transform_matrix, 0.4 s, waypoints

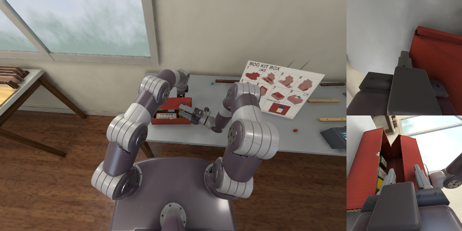R 432 -48 139, 47 88 1, -1 0 100, 54. L 589 -46 84, 25 0 -97, -97 -1 -25, 0. Base. Head 0 57. Camera 13 -1 725, 54 0 -84, 0 -100 0
right matrix: -0.882 -0.013 0.471 0.432 0.471 -0.003 0.882 -0.048 -0.010 1.000 0.008 0.139; gripper: 0.054
left matrix: 0.008 -0.967 0.255 0.589 -1.000 -0.007 0.004 -0.046 -0.002 -0.255 -0.967 0.084; gripper: 0.000
base: 0.000 0.000 0.000
head: 0.001 0.995

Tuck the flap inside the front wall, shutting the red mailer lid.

right matrix: -0.709 0.545 0.447 0.412 0.534 0.001 0.846 -0.047 0.461 0.838 -0.292 0.129
left matrix: 0.044 -0.911 0.411 0.586 -0.995 -0.004 0.098 -0.048 -0.087 -0.413 -0.906 0.082
